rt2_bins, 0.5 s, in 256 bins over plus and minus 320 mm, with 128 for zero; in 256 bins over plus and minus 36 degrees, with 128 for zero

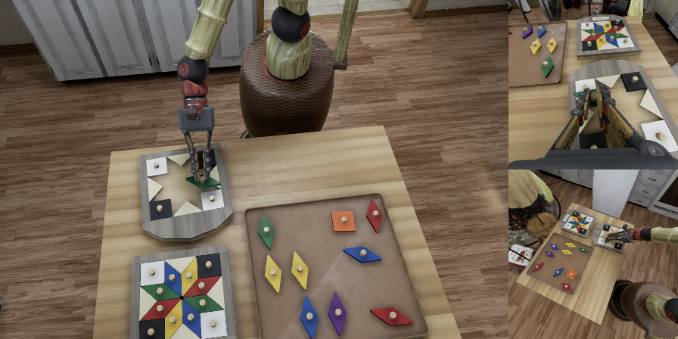R 591 -205 91, 71 13 -69, 19 -98 0, 13. Base. Camera 1160 16 1025, -54 -7 -84, -11 99 -1

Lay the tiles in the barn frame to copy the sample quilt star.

0 127 125 125 127 130 127 255 128 128 128
